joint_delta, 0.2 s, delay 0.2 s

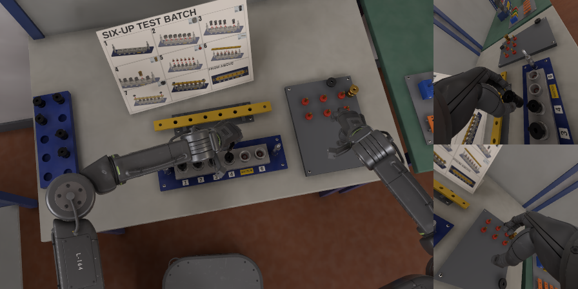R joints 112 75 -113 106 73 -56 37, 541 -369 183, 0 0 -100, 100 0 0, 52, tips 13 7 105, 20 71 105, 6 72 105, -8 33 56, -18 32 50. L joints 99 15 -109 90 80 -40 31, 538 -81 127, 0 1 -100, -62 79 1, 20, tips 13 -23 104, 20 -56 105, 5 -55 105, -8 -36 47, -19 -35 42. Torso joints 750. Base. Camera 264 -34 1170, 25 -1 -97, -6 -100 0

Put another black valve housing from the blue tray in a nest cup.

R500499500501500499501500t500500500i500500500m500500500r500500500l500500500 L465328496365453488598485t502486496i499506498m500505498r500501501l500500500 B500500500
